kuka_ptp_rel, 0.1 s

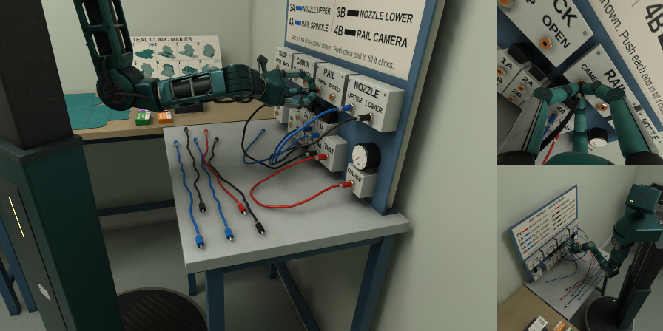R joints 60 0 103 65 -71 10, 451 -330 222, 81 -57 -13, -50 -80 34, 7, tips 0 -11 152, 10 6 152, -10 6 152. Torso joints 808. Base. Camera -360 -697 444, 73 50 -46, 57 -82 2

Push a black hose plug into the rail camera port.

PTP_REL {A1 -0.30, A2 0.91, A3 -1.10, A4 -0.15, A5 0.24, A6 0.02}
GRIP(30.0)
SET_thumb({thumb_x 0.0, thumb_y 2.5, thumb_z -3.0})
SET_index({index_x -3.1, index_y -1.5, index_z -4.6})
SET_middle({middle_x 3.0, middle_y -1.5, middle_z -4.6})
